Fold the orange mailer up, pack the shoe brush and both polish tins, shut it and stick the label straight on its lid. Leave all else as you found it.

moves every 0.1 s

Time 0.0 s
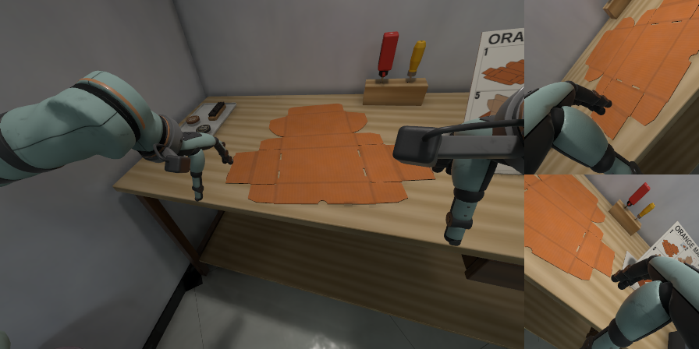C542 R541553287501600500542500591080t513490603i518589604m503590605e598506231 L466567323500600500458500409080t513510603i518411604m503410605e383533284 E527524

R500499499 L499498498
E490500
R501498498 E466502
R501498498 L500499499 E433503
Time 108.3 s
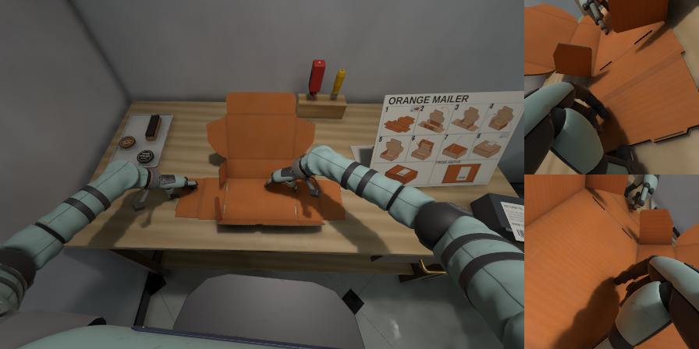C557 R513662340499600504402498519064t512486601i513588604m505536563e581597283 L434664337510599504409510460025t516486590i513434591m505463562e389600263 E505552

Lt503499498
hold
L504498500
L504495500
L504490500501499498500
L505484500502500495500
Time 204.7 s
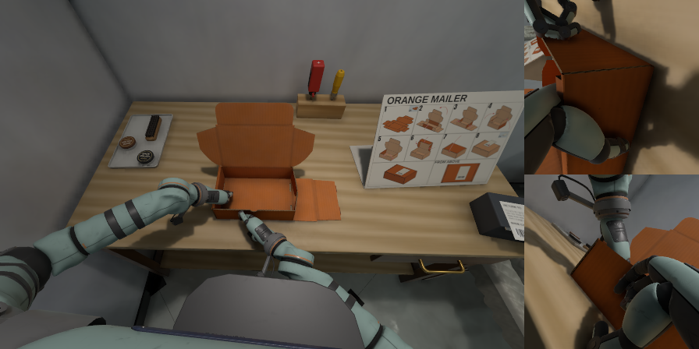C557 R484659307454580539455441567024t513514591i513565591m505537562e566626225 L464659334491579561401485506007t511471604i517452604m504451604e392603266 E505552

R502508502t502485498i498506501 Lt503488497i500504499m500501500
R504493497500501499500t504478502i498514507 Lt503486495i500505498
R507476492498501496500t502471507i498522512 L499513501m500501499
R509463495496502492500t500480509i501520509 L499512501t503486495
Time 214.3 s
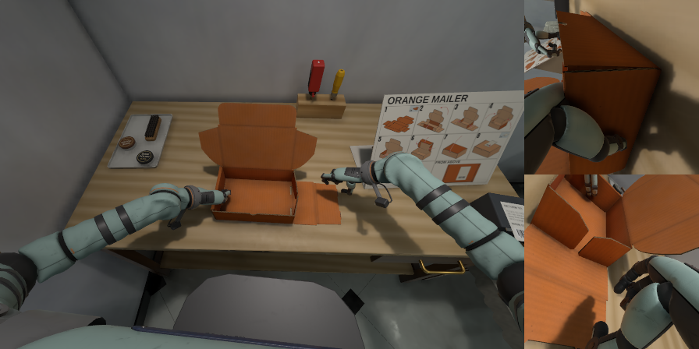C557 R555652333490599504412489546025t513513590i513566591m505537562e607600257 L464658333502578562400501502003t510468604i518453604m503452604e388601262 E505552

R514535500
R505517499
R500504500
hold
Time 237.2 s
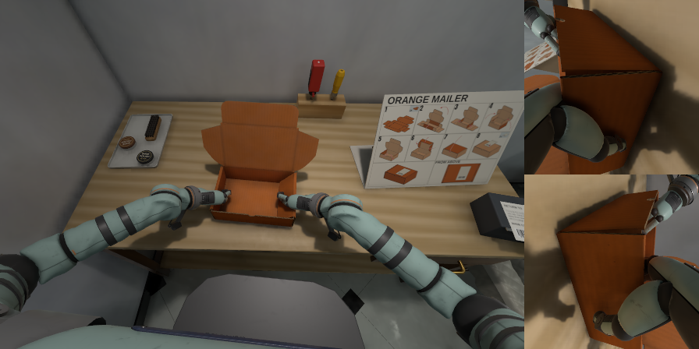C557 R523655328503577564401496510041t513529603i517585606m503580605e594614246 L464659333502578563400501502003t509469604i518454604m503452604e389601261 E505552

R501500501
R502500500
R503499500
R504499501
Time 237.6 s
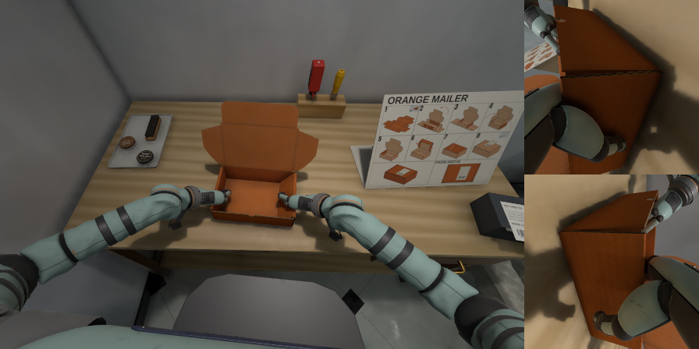C557 R524655328503577564401496510041t513529603i517585606m503580605e594614246 L464659333502578563400501502003t509469604i518454604m503452604e389601261 E505552

R504500501
hold
hold
Rt500502500i500496501m500498500
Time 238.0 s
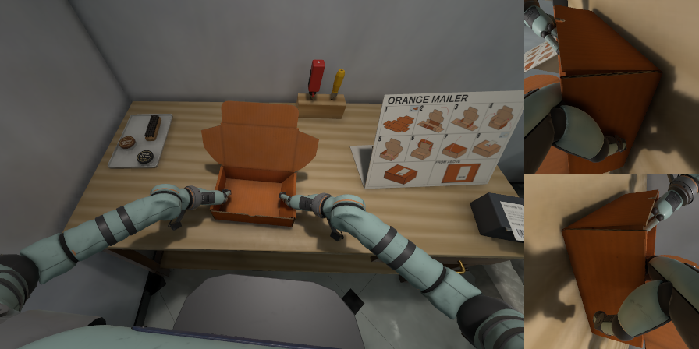C557 R525655328504577564401496510041t513529603i517585606m503580605e595614246 L464659333502578563400501502003t509469604i518454604m503452604e389601261 E505552

Rt500503500
Rt500504499i500495501m500497500
Rt500504499i500494501
Rt501504499m500496501
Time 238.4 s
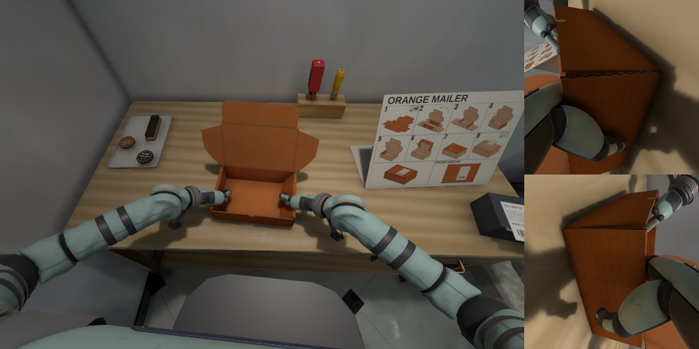C557 R525655328504577564401496510035t513533602i517582606m503579605e595614246 L464659333502578563400501502003t509469604i518454604m503452604e389601261 E505552

Rt501504499i500494502
Rt501504499i500493502m500496500
Rt500504498i500492501
Rt500504498i500492501m500496499
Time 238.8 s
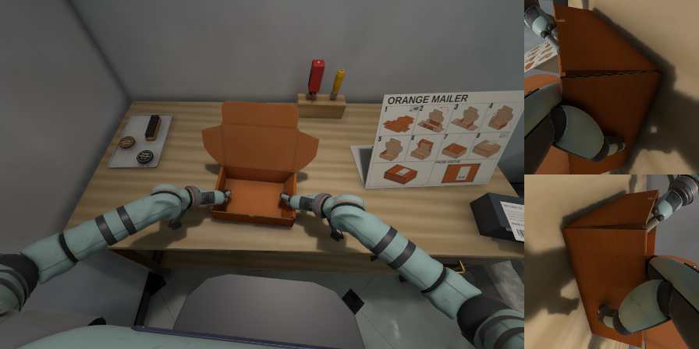C557 R525655328503577564401496510027t514538600i518578607m504576605e595614246 L464659333502578563400501502003t509469604i518454604m503452604e389601261 E505552

Rt500505499i500492501m500496500
Rt500504499i499493501m500496500
Rt501505498i499491500m500496500
Rt501505498i499491500m500496500
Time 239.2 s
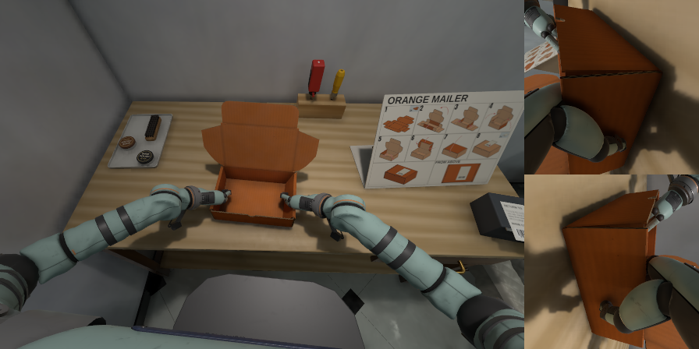C557 R525655328504577564401496510020t514541599i517575607m504573605e595614246 L464659333502578563400501502003t509469604i518454604m503452604e389601261 E505552

Rt501506497i500491499m500496499
Rt501507497i500490499m500495499
Rt501508496i500489499m500495499
Rt501509496i500488500m500494500
Rt501511495i500487499m500493499
Ri500486499
Rt501513493i499485499m500492498
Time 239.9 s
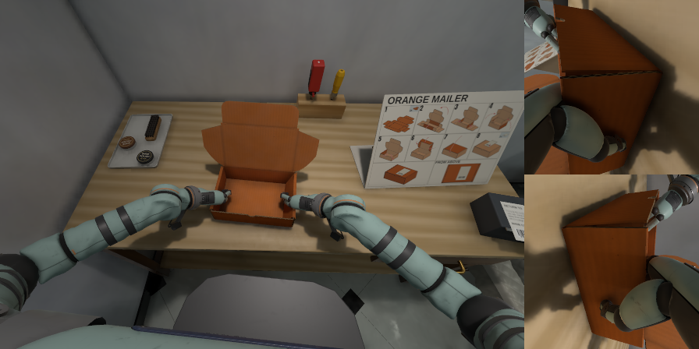C557 R525655328503577564401496510017t514543600i518574606m504571605e595614246 L464659333502578563400501502003t509469604i518454604m503452604e389601261 E505552

Rt501514493i499484499m500491499
Rt502515492
Rt502516491i500483499
Rt502517490i500481498m500490498
Rt502518489m500489498
Rt502519488i500480498
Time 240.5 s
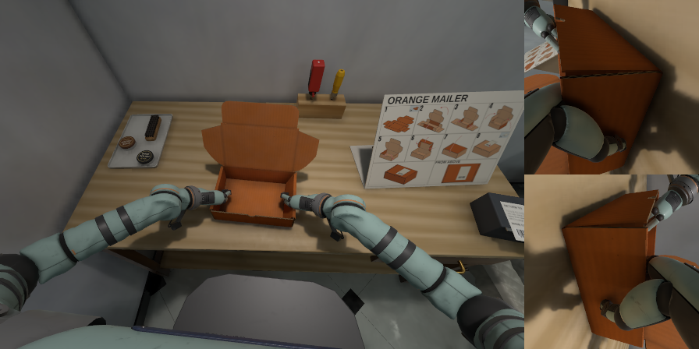C557 R525655328503577564401496510016t514543600i517573606m503571605e595614246 L464659333502578563400501502003t509469604i518454604m503452604e389601261 E505552

R503499500
R504499500i500479498m500488498
hold
R503500501500501500500
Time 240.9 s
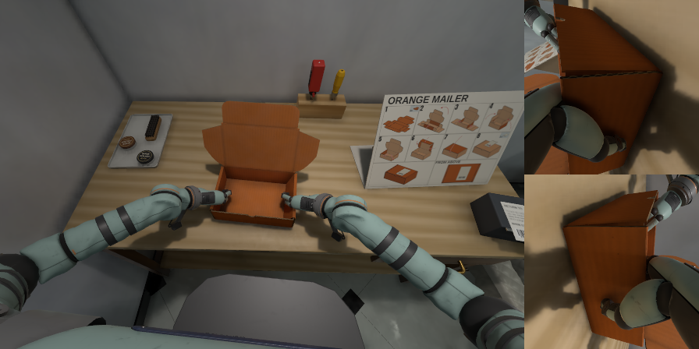C557 R526655327503577564401496510016t514544599i518574606m503572605e596613246 L464659333502578563400501502003t509468604i518454604m503452604e389601261 E505552

hold
hold
hold
R502499501
R501499501
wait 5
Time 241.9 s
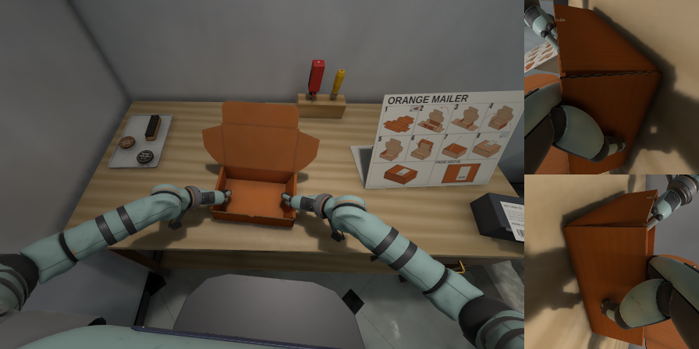C557 R526655327503577564401495511016t514544600i518574606m503572605e596614245 L464659333502578563400501502003t509468604i518454604m503452604e389601261 E505552

R501500501
hold
hold
hold
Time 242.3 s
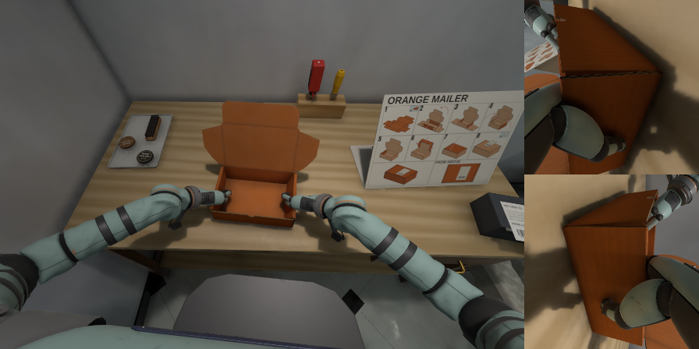C557 R525655327503577564401495511014t514545599i518572606m503570605e595614245 L464659333502578563400501502003t509468604i518454604m503452604e389601261 E505552

R500499502
hold
Rt502519487i499480497m501488497
hold
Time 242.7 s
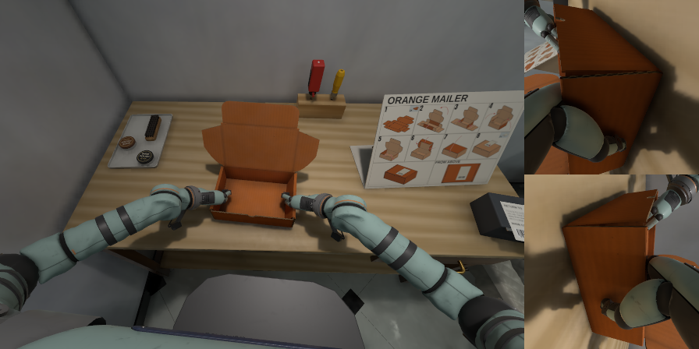C557 R525655327503577564401495510013t514544600i518571606m504570605e595614246 L464659333502578563400501502003t509468604i518454604m503452604e389601261 E505552

hold
hold
hold
Rt502520487i500481497m500488498
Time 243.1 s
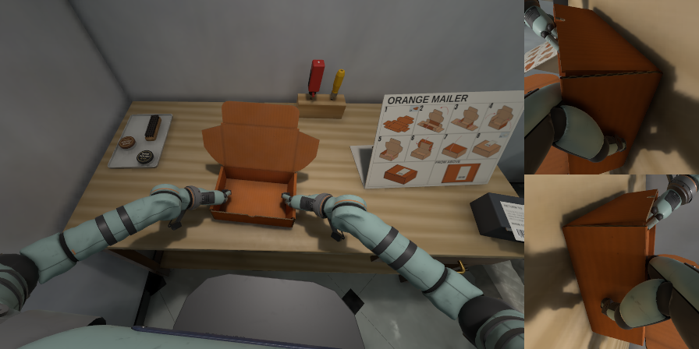C557 R525655327503577564401495511012t514545599i518570606m504569605e595614246 L464659333502578563400501502003t509468604i518454604m503452604e389601261 E505552

hold
hold
Rt501517490i499485498m500491498
Rt500512493i499490499m500493498
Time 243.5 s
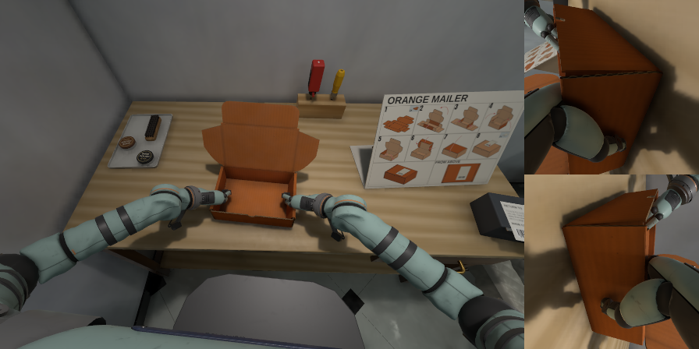C557 R526655327503577564401496511011t515545600i518570606m504569605e595614246 L464659333502578563400501502003t509468604i518454604m503452604e389601261 E505552

hold
R501500501t500514492i500488499
R502499501t500513493i500490499
R503499500t500515491i500487498m500491498
R504500500t501517489i499484498m500489498
R504500501t501519487i499481497m500487497
Rt501520486i499479497m500486497
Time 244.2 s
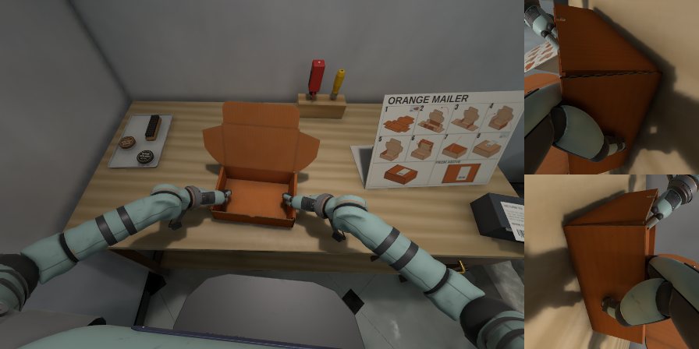C557 R526655327504577564401496511010t515547599i518570606m504569605e596613245 L464659333502578563400501502003t509468604i518454604m503452604e389601261 E505552

hold
hold
hold
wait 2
R504499501
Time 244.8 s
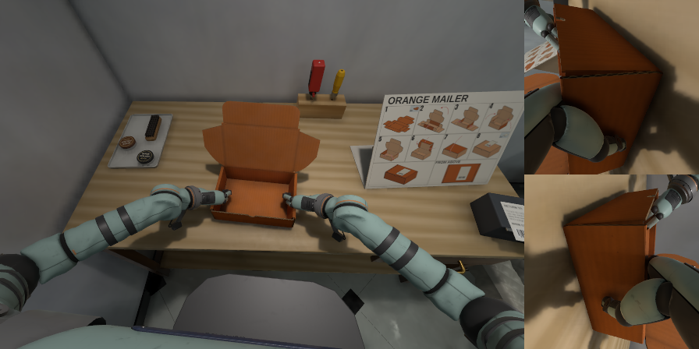C557 R526655327504577564401496511010t515547599i518570606m504569605e596613245 L464659333502578563400501502003t509468604i518454604m503452604e389602261 E505552

R505499501
R506500501
hold
R506499501
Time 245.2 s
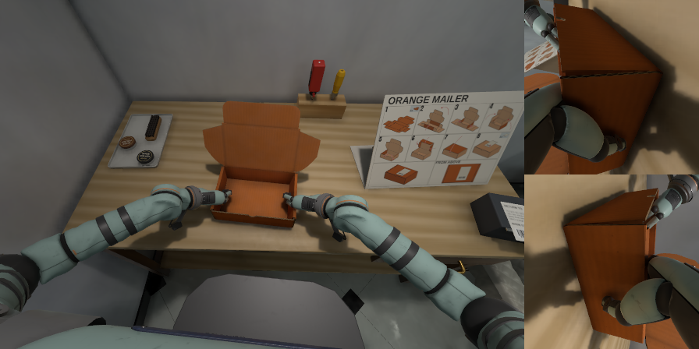C557 R527655327504577564401496511009t515547599i518570606m504569605e597613245 L464659333502578563400501502003t509468604i518453604m503451604e390602261 E505552

hold
R506500501t502518488m500487498
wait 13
R504500501t501513492i499484498m500489498
R502500501t500509494i499487498m500491498
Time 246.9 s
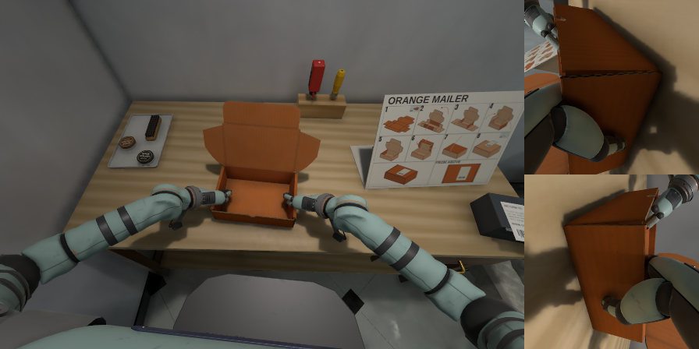C557 R527655327505577564401496512009t515548599i518570606m504569605e596613245 L464659333502578563400501502003t509468604i518453604m503451604e390602261 E505552

R501500501t500507496i499489499m500492499
R499499501t500505497i499491499m500493499
R498499501t500505497i499493499m500494499
R497500502t500505498i500494500m500495500
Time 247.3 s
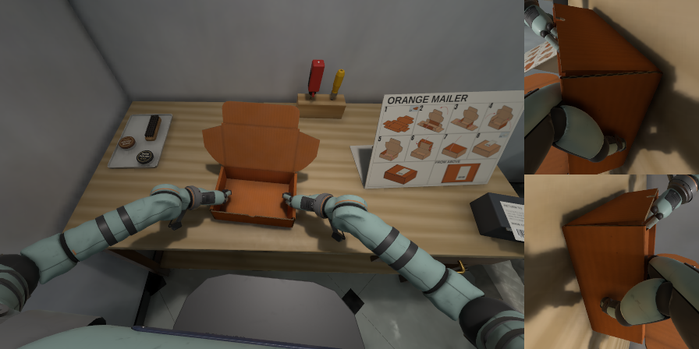C557 R526655327504577564401496511011t515545600i518569606m504568605e595614245 L464659333502578563400501502003t509468604i518453604m503451604e389602261 E505552

R496500502t499505498i500496500m500496500
R495499501t499504498i500498500m499498500
R494499502t500506497i500498500
R493500502
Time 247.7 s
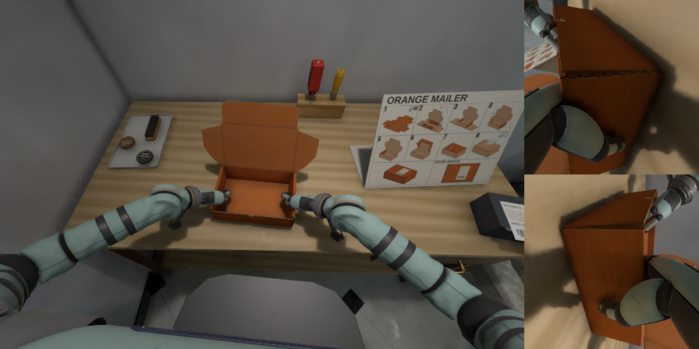C557 R525655328504577564401496511012t514543602i518568606m503567605e594614246 L463659333502578563400501502003t509468604i518454604m503452604e388601261 E505552

R493500502t500510496i500498500m500495499
R493500501t500508497i500496499
hold
Rm500499500
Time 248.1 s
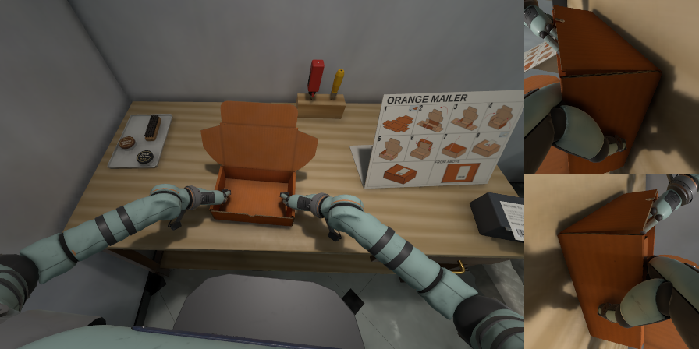C557 R523655328504577564401496511012t513539603i518564605m503563605e593614246 L463659333501578563400500501003t509469604i518454604m503452604e388601261 E505552

R496500502
Ri500500501
Rt502515493i500498500m500499499
Rt504525486i500489498m500494498
Rt505530481i499485496m501491497
hold
Rt506533481i499484496m500490498
